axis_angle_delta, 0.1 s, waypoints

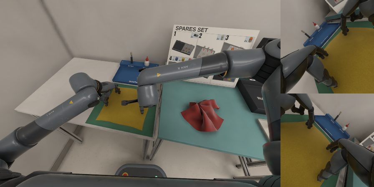R 457 6 780, 0 0 -100, 100 6 0, 88, tips 16 -6 124, 28 99 125, 6 99 124, -13 40 67. L 491 178 781, 1 2 -100, -90 44 0, 88, tips 17 6 123, 28 -98 125, 6 -99 125, -13 -40 67. Base. Head 2 50. Camera 127 3 1257, 64 2 -77, 3 -100 0

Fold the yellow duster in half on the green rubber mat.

right position: 0.6 -0.2 -0.6; rotation: 0.52 0.01 -0.85 0.1; gripper: 8.8; thumb: 0.0 0.0 0.0; index: 0.0 0.0 0.0; middle: 0.0 -0.1 0.1; ring: 0.0 0.0 0.0
left position: 0.0 0.2 -0.6; gripper: 8.7; thumb: 0.0 0.0 0.0; index: 0.0 0.0 0.0; middle: 0.0 0.0 0.0; ring: 0.0 0.0 -0.1
base: 0.0 0.0 0.0
head: -0.6 0.1
